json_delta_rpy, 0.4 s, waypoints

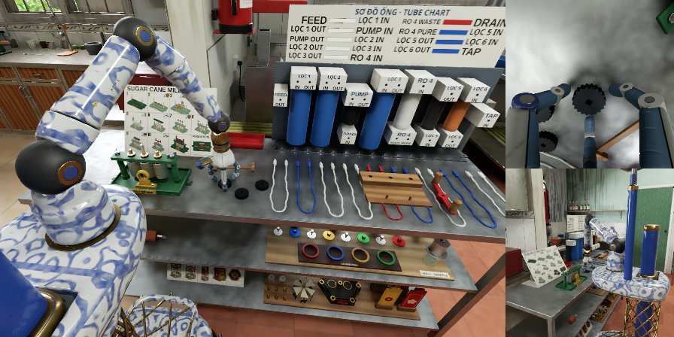R 439 -256 17, 0 -1 -100, 97 23 0, 65, tips 0 -41 146, 35 20 146, -35 20 147. Base. Camera -315 -447 649, 80 9 -59, 11 -99 0

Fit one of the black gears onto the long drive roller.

{"arm": {"position": {"x": -0.1, "y": 0.1, "z": 0.2}, "grip": 0.38, "thumb": {"thumb_x": 0.0, "thumb_y": 7.4, "thumb_z": 0.0}, "index": {"index_x": -5.4, "index_y": -2.7, "index_z": 0.0}, "middle": {"middle_x": 5.4, "middle_y": -2.7, "middle_z": 0.0}}, "base": {"forward": 0.0, "left": 0.1, "turn_left": 0.0}}
